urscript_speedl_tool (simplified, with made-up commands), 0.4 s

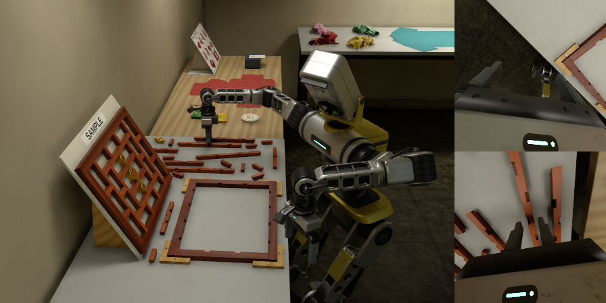R -105 981 1943, 0 100 0, 9 0 100, 32. L 184 849 1012, 0 100 0, -42 0 91, 110. Base. Camera 1028, -1 48 88, 100 2 0

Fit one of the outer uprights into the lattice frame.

right: speedl(in_tool([-0.004, 0.000, 0.073, 0.00, 0.00, 0.00]), a=5)
right: rq_move(182)
left: speedl(in_tool([0.000, 0.000, 0.000, 0.00, 0.00, 0.00]), a=5)
left: rq_move(0)
set_base([0.000, 0.000, 0.000])
